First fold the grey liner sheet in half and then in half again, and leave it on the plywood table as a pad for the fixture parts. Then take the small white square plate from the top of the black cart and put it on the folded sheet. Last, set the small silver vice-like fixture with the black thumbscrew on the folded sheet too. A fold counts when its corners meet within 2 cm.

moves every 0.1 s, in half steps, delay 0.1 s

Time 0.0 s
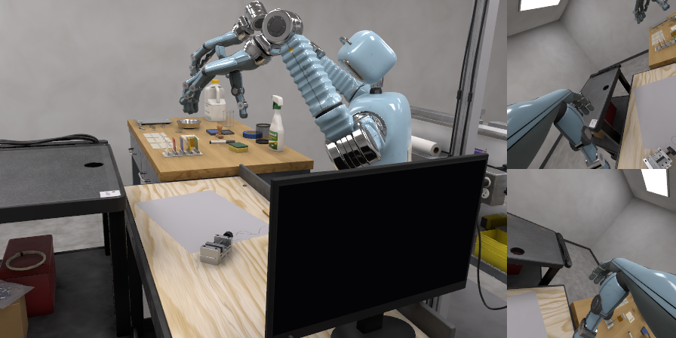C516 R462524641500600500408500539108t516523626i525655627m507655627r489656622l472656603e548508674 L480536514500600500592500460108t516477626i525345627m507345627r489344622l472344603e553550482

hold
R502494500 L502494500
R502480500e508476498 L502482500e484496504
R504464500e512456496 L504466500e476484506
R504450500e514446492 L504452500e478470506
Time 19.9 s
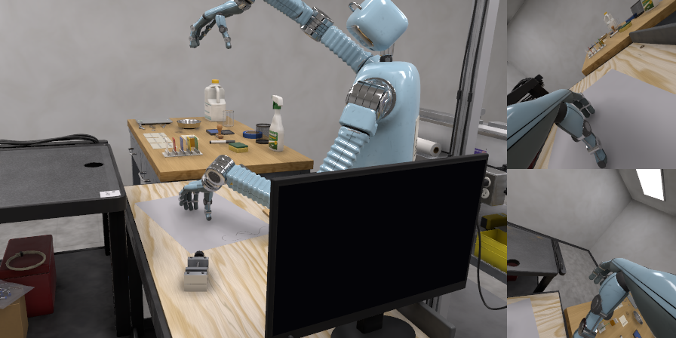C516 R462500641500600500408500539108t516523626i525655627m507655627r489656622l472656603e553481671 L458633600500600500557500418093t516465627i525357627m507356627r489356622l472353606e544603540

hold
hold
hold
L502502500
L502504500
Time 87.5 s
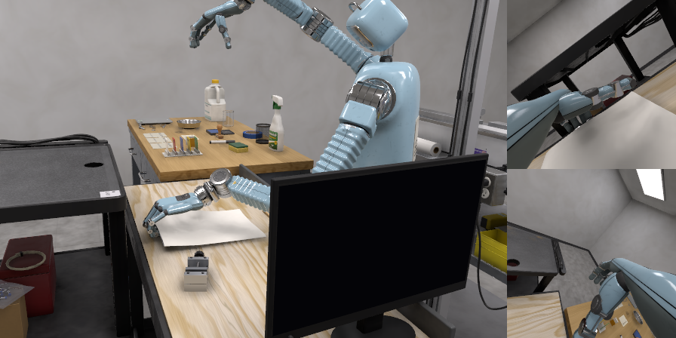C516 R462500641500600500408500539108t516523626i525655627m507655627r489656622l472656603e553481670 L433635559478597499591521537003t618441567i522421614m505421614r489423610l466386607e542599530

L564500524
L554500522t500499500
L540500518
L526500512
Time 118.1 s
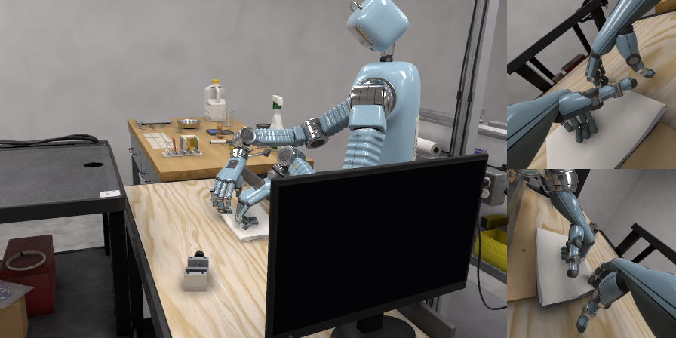C516 R485631613511599510461513409082t516540627i525638627m506639628r489639622l472641606e558580676 L501636586521597512596477518004t618442567i522422614m505422612r489423610l466386607e565605525

R492482494502500498500
R484486490
R482500488 Lt500499500
R488512492i500499501m500501500
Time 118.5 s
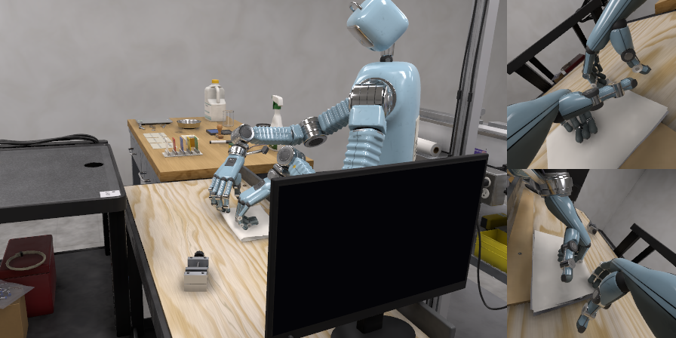C516 R483629612512599510461514409083t516540627i525641627m506637628r489638622l472641606e556579674 L501636586521597512596477518005t618443567i522422614m505422612r489423610l466386607e565605525

R494518498i500497501
R498514500 Lt500501500
Ri499497500
R500506502 Lt500501500
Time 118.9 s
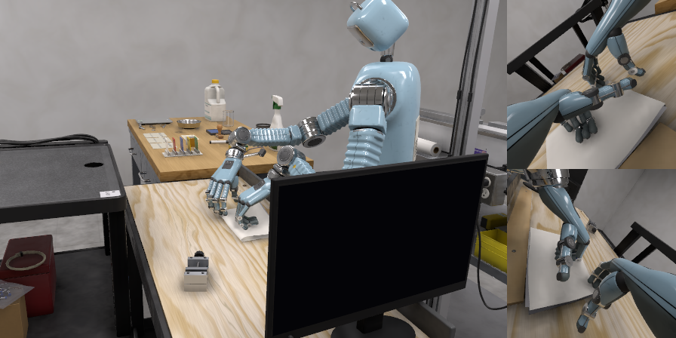C516 R482631610512599510461514409082t516540627i525640627m506637628r489638622l472641606e554579672 L501636586521597512596477518004t618442567i522422614m505422612r489423610l466386607e565605525

Ri499497501 Lt500499500
Rm500502500
Ri500497501m500502499
Lt500501500
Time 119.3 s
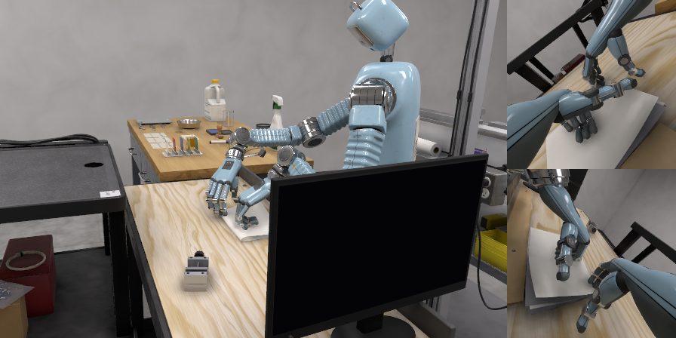C516 R482631610512599510461514409082t516540627i525639627m506637627r489638622l472641606e555579672 L501636586521597512596477518004t618442567i522422614m505422612r489423610l466386607e565605525

R500508502
R500510502m500501500
R502510502 Lt500499500
R502510502
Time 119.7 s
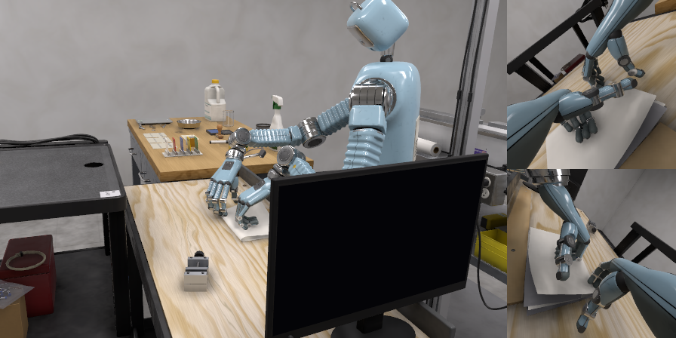C516 R481632610512599509461513409082t516540627i525638627m506638627r489638622l472641606e555579672 L501636586521597512596477518005t618443567i522422614m505422612r489423610l466386607e565605525

R502512504
Rm500500501 Lt500501500
Ri499497501
hold
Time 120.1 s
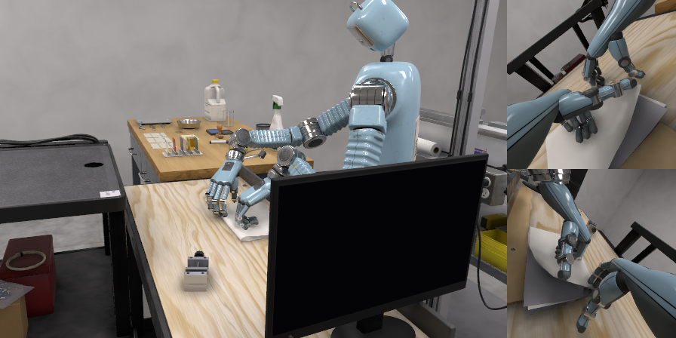C516 R481632610512599509461513409082t516540627i525638627m506639627r489638622l472641606e555579672 L501636586521597512596477518004t618442567i522422614m505422612r489423610l466386607e565605525

Lt500499500
hold
hold
Lt500501500
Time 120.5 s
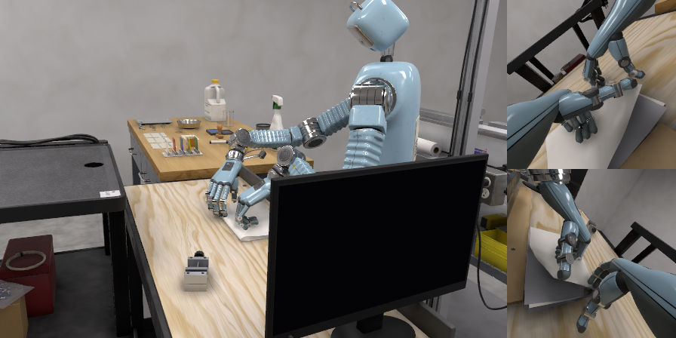C516 R481632610512599509461513409082t516540627i525638627m506638627r489638622l472641606e555579672 L501636586521597512596477518004t618442567i522422614m505422612r489423610l466386607e565605525

Ri500498501
R502506504m500500501 Lt500501500
R502498504 Lt500499500
R504486506504500498500
R506478506m500499500
R508478506504500500500i500499500 Lt500501500
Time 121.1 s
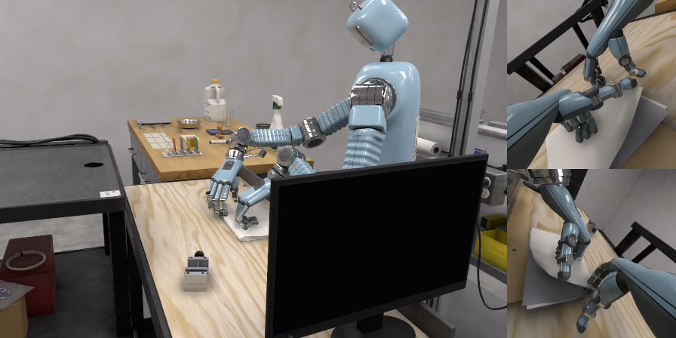C516 R482631611512599510461514409081t516540627i525637628m506638628r489638622l472641606e555579672 L501636586522597512596477518004t618442567i522422614m505423612r489423610l466386607e565605525

R516484510i500501499
R522490510i500502499
R522496512 Lt500499500
R520498510
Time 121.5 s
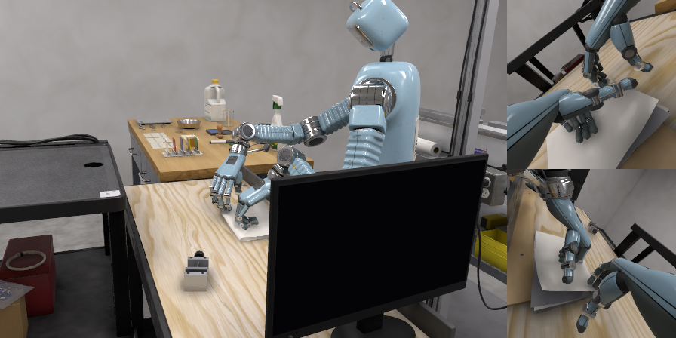C516 R485627613512599512461516409081t516540627i525637628m506638628r489638622l472641606e557579676 L501636586522597512596477518005t618443567i522422614m505422612r489423610l466386607e565605525

R512498506
Lt500501500
hold
hold
R502506506498500500500 Lt500499500
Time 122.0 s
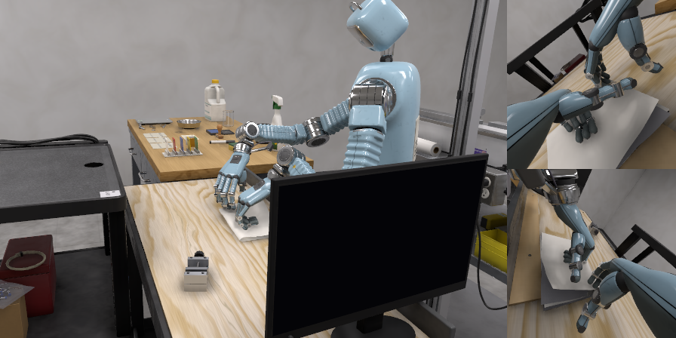C516 R488627614512599512461516409081t516540627i525638627m506638628r489638622l472641606e559580679 L501636586522597512596477518004t618443567i522422614m505422612r489423610l466386607e565605525

R504514512496500500500
R504520510
R502520504498500500500 Lt500501500
R500512502
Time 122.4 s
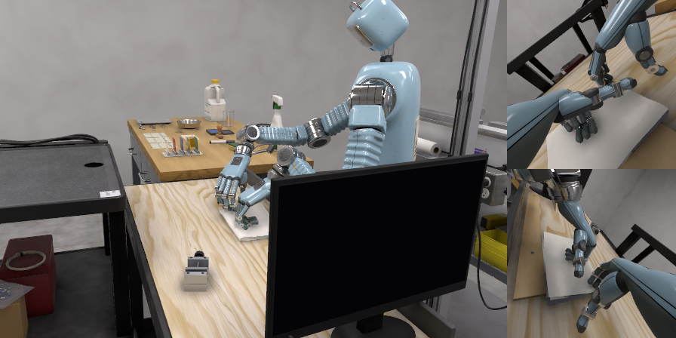C516 R489629616512599510461514409081t516540627i525638627m506638628r489638622l472641606e561581679 L501636586521597512596477518003t618442567i522422614m505422612r489423610l466386607e565605525

Rm500500499r500501500 Lt500501500
Lt500499500
R500502500
R500502500
R500506500 Lt500501500
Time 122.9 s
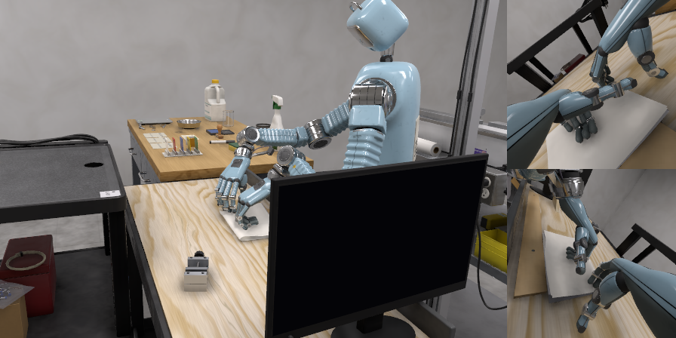C516 R489631616512599509461513409082t516540627i525638627m506638627r489639622l472641606e561582679 L501636586521597512596477518004t618442567i522422614m505422612r489423610l466386607e565605525

R500510500m500500501
R500510500
R500510500 Lt500499500
R500510500
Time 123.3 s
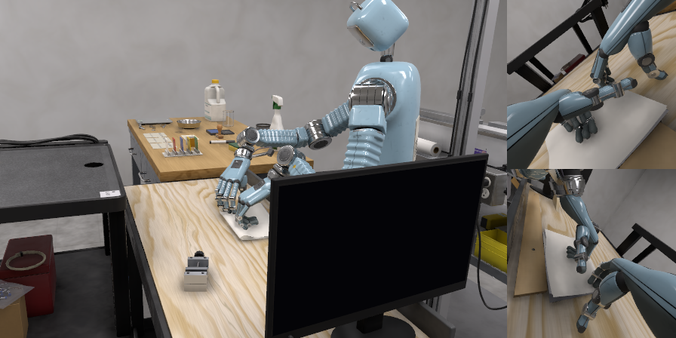C516 R489632616512599509461513409081t516540627i525638627m506638627r489639622l472641606e561582679 L501636586521597512596477518005t618443567i522422614m505422612r489423610l466386607e565605525

R500510500
R500510500 Lt500501500
R500512500i500501501
hold
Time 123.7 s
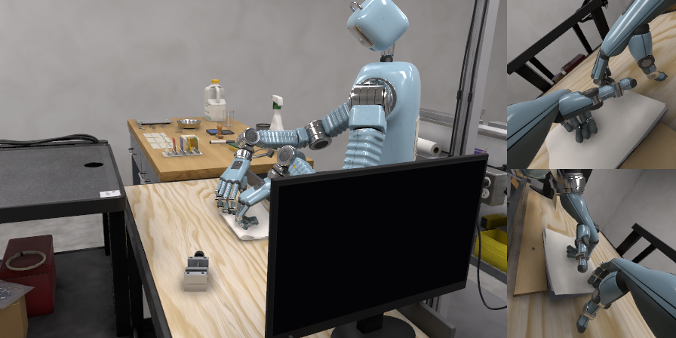C516 R489632616512599508461512409081t516540627i525637627m506638627r489639622l472641606e562583679 L501636586521597512596477518003t618442567i522422614m505422612r489423610l466386607e565605525

Lt500499500
Rm500501501
hold
L502502498t500501500
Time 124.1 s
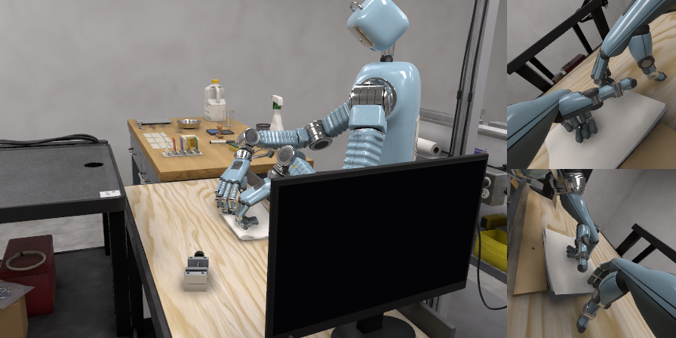C516 R489633616511599508461512409081t516540627i525637628m507637627r489639622l472641606e562583678 L501636586521597512596477518004t618442567i522422614m505422612r489423610l466386607e565605525

L500482486500498500500
Ri500502500 L498460470498494504500t500501500
Rm500502502 L492462454496492512500t500499500
R502510502 L486478442494490520500
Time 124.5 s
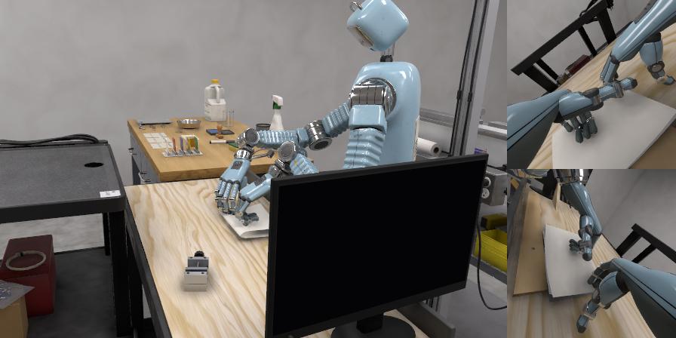C516 R489633616511599508461512409081t516540627i525637628m507637627r489639622l472641606e562583678 L500630582518598511596480521005t618443567i522422614m505422613r489423610l466386607e565605524

L484488438494488524500e530480454
L482494438494488522500t500501500
L484496446494490520500
Ri500501499 L488498458494492516500
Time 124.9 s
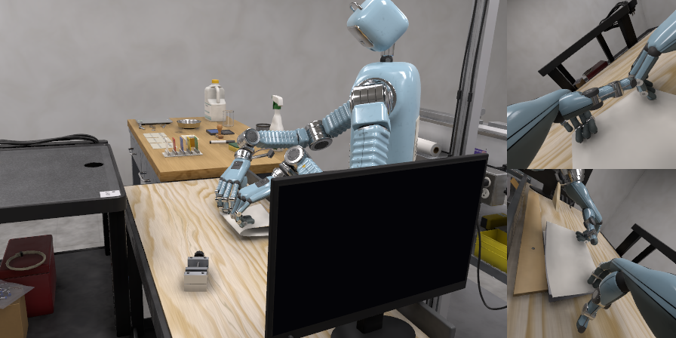C516 R489632616511599508461512409082t516540627i525638628m507638627r489639622l472641606e562583679 L496628568501600508596496529004t618442567i522422614m505422613r489423610l466386607e571601514

L494500476t500499500
L496500492
Rm499502501 L498500500500500502500
Lt500501500
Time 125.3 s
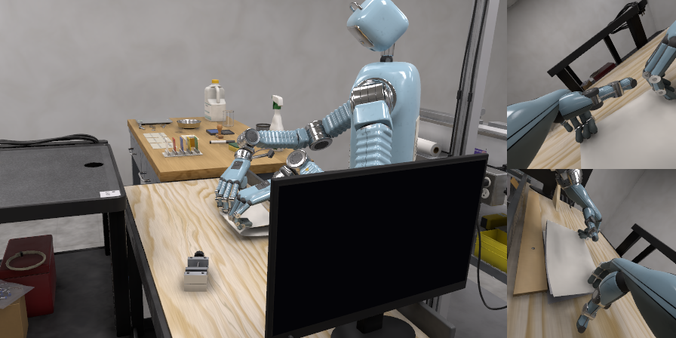C516 R489632616511599508461512409082t516540627i525638627m507638627r489639622l472641606e562583679 L495628564496600506595502532004t618442567i522422614m505422613r489423610l466386607e574599511

hold
R498500500500500500500 Lt500501500
Ri500500501 Lt500499500
hold
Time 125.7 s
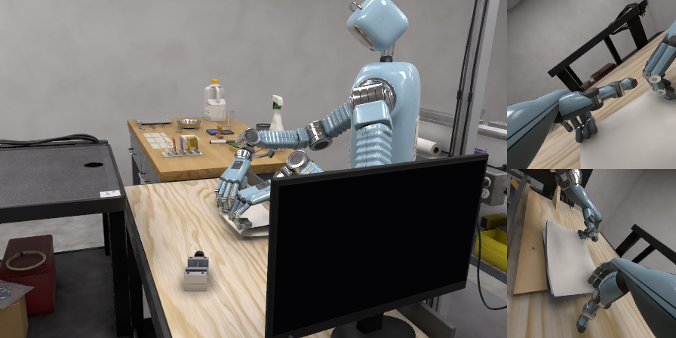C516 R488632616511599507461511409083t516540627i525639627m506639628r489639622l472641606e562583679 L494628564495600506595503532005t618443567i522422614m505422613r489423610l466386607e575599511

hold
Ri500499500 Lt500501500
hold
Rm501500500 Lt500501500
L500498500t500499500
L498496500
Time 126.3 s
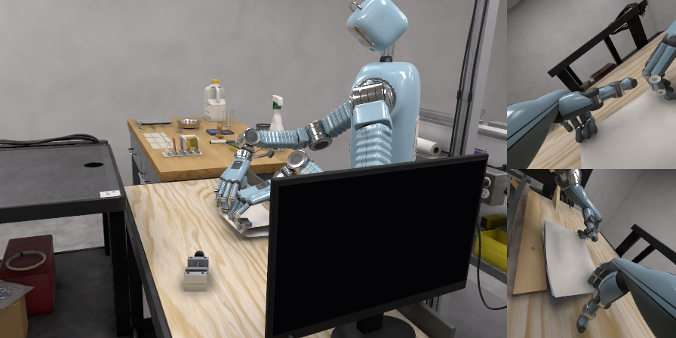C516 R488632616511599508461511409082t516540627i525638627m506639628r489639622l472641606e562583679 L495628564495600506595503532005t618443567i522422614m505422613r489423610l466386607e575599511

Ri500499500 L498494500500500502500
Lt500501500
hold
Rm500499500
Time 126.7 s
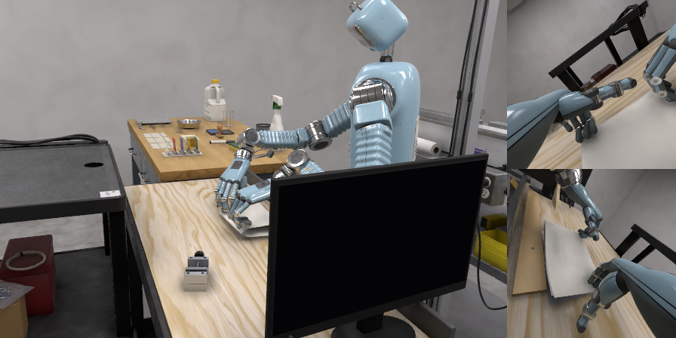C516 R488632616511599508461511409082t516540627i525638627m507639627r489639622l472641606e562583679 L494627564494600506595504532004t618442567i522422614m505422613r489423610l466386607e575599511

Lt500499500
L500502500
L498514498
L496524496t500501500
L496528494
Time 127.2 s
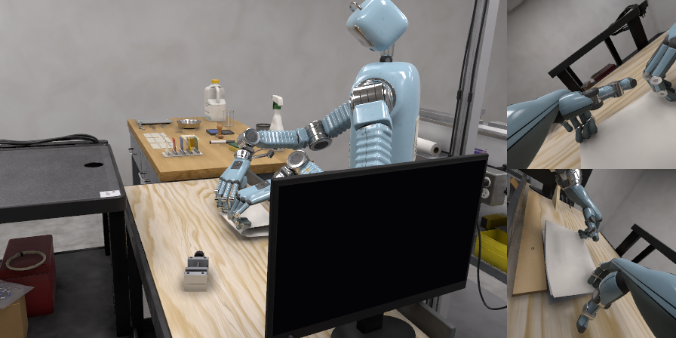C516 R488632616511599508461511409082t516540627i525637627m507638627r489639622l472641606e562583679 L494628564494600506595504532004t618442567i522422614m505422613r489423610l466386607e575599511

L496528496
L496528498500498500500t500499500
L496522498
L498512500
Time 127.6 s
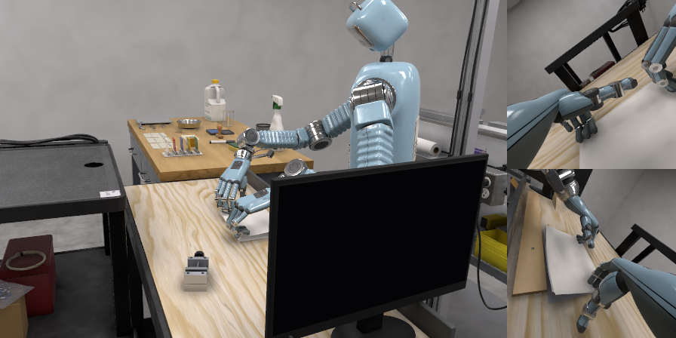C516 R488632616511599508461511409082t516540627i525637627m507638627r489639622l472641606e562583679 L493635562494600506595503532005t618443567i522422614m505422613r489423610l466386607e577599511

Rm499499500 L500504500t500501500
hold
hold
Lt500499500
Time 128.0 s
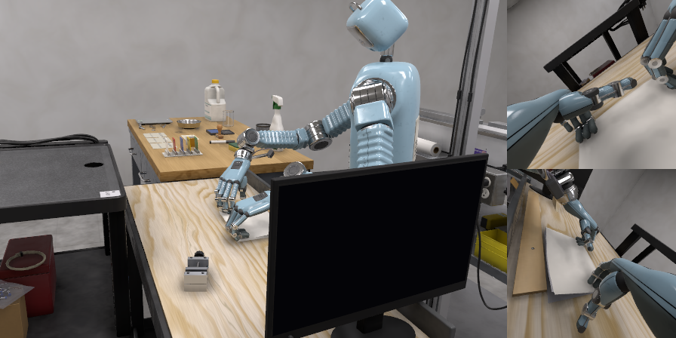C516 R488632616511599508461511409081t516540627i525637627m506638627r489639622l472641606e562583679 L493636563494600506595504532005t618443567i522422614m505422613r489423610l466386607e577599511

L500502500
L500504500
L500508500t500501500
Rm500500501 L500510500
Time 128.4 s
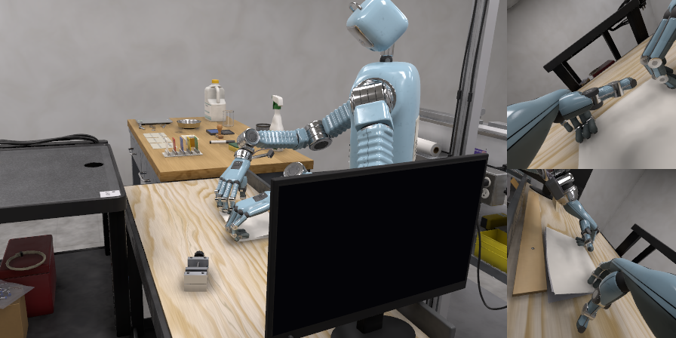C516 R488632616511599508461511409081t516540627i525637627m506638627r489639622l472641606e562583679 L492636563494600506594504533004t618442567i522422614m505422613r489423610l466386607e577599511

hold
L502508500t500499500
Rm501500500 L500510500
hold
Lt500501500
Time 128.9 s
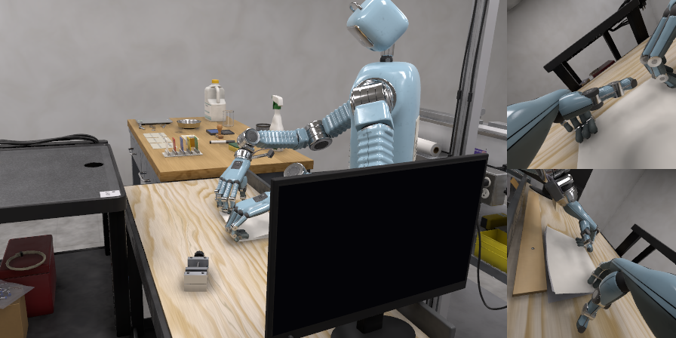C516 R488632616511599508461511409081t516540627i525637627m506638628r489639622l472641606e562583679 L492637563494600505594504532004t618442567i522422614m505422612r489423610l466386607e577599511

R500502500
hold
Lt500499500
hold
R500496500 L502506500
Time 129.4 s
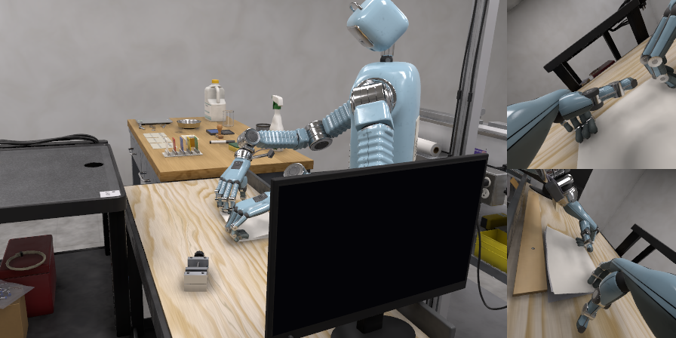C516 R489632616511599508461511409081t516540627i525637627m507638627r489639622l472641606e562583679 L492637562494600505594504533004t618443567i522422614m505422612r489423610l466386607e577599511

R500478500 L500502500t500501500
R498458504m500499500 L500496500
R492446514 L500488500
R486446526m499500500 L498480500t500499500
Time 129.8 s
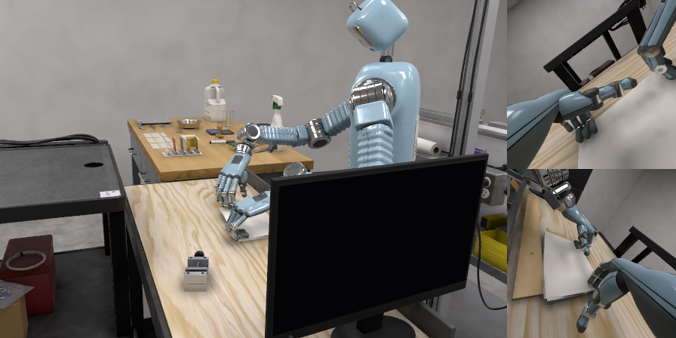C516 R488626616511599508461512409081t516540627i525637627m507638627r489639622l472641606e561581680 L492636562494600505594504533005t618443567i522422614m505422613r489423610l466386607e577599511

R478460542502500498500 L496476498
R472476556 L496474498
R468482562 L498474500t500501500
R470486560502500500500 L498478500
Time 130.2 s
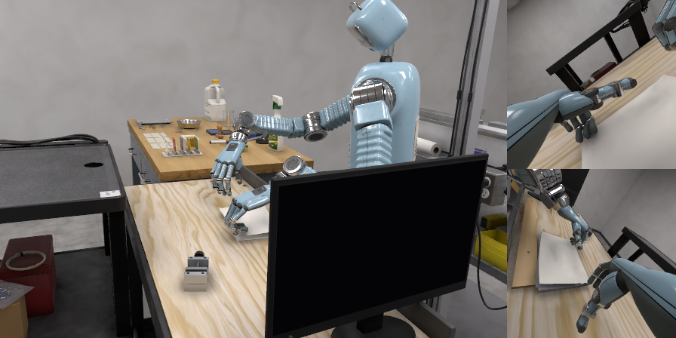C516 R483618627512599509461513409081t516540627i525637627m506638627r489639622l472641606e558575683 L492631562494600506594504533004t618442567i522422614m505422613r489423610l466386607e576599511

R476488550 L498482500t500501500
R488492526 Lt500499500
L500496500
R500500500502500500500
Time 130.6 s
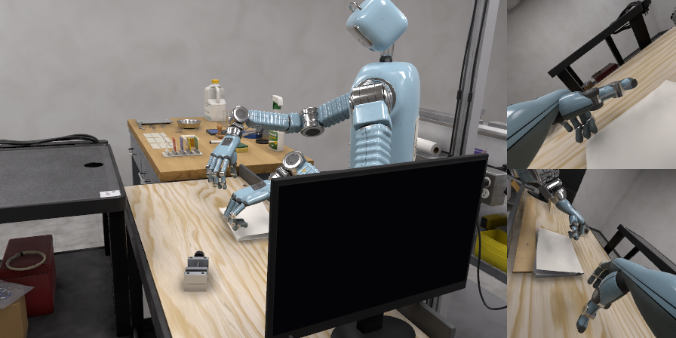C516 R479616635512599509461513409081t516540627i525637627m506638627r489639622l472641606e556571685 L491628562495600506595503533005t618443567i522422614m505422613r489423610l466386607e574599511

Lt500501500
L500500500
R498498504 L500496500t500501500
R494496514 L500488500t500499500
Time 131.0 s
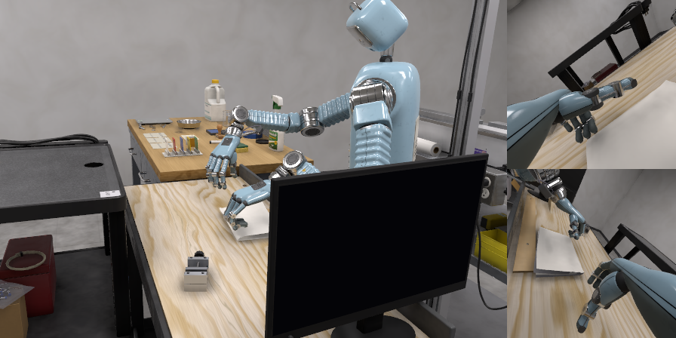C516 R479616635512599510461514409081t516540627i525637627m506638627r489639622l472641606e556571684 L491627562494600506594503533005t618443567i522422614m505422613r489423610l466386607e574599511

R492494516 L500486500500500502500
hold
Lt500501500
R502500500
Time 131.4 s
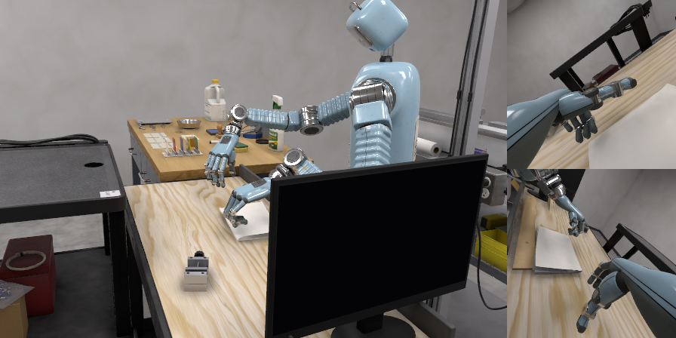C516 R477615638512599510461514409081t516540627i525637627m506638627r489639622l472641606e555570685 L491625562494600506594504533004t618442567i522422614m505422613r489423610l466386607e574599511

Lt500501500
L500500500t500499500
L498500502
L490504522
L482508546498502500500t500501500
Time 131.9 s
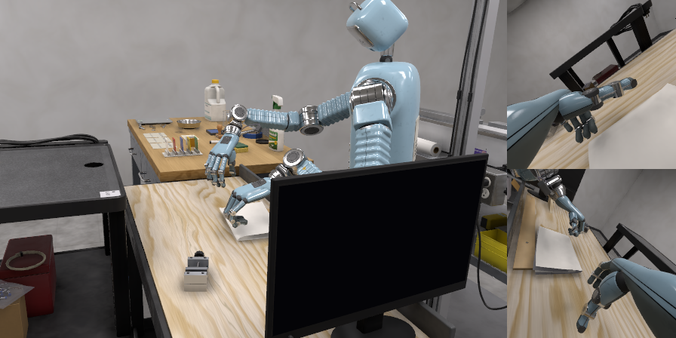C516 R478615638512599510461514409081t516540627i525637627m506638627r489639622l472641606e555570685 L491625562494600506594504533004t618442567i522422614m505422613r489423610l466386607e574599511

L478508558
L478510556500502498500
L482522548t500499500
L488536536500502500500e486508524
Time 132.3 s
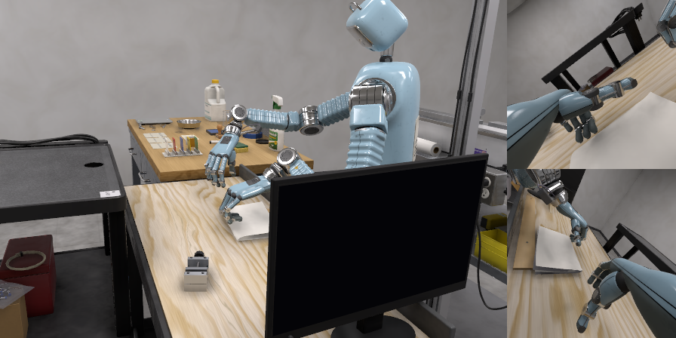C516 R478615638512599510461514409081t516540627i525637627m506638627r489639622l472641606e555570685 L486628573494600505595504531005t618443567i522422614m505422613r489423610l466386607e566604522

L492540522
L496534510t500501500
L500520502
hold
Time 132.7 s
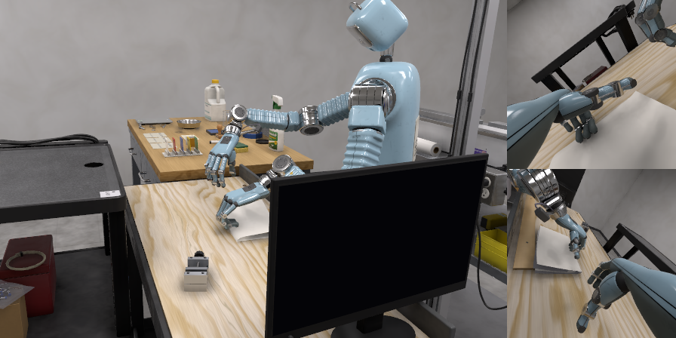C516 R478615638512599510461514409081t516540627i525637627m506638627r489639622l472641606e555570685 L484636579494600505595504531004t618442567i522422614m505422613r489423610l466386607e565606526

Lt500499500
hold
hold
L500502500t500501500
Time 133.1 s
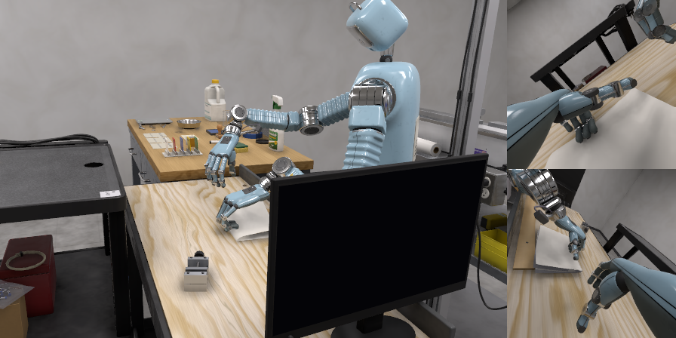C516 R478615638512599510461514409081t516540627i525637627m506638627r489639622l472641606e555570685 L484636579494600505595504531004t618442567i522422614m505421613r489423610l466386607e565606525

L500506500
L502506500
L502508500t500499500
Lm500498502
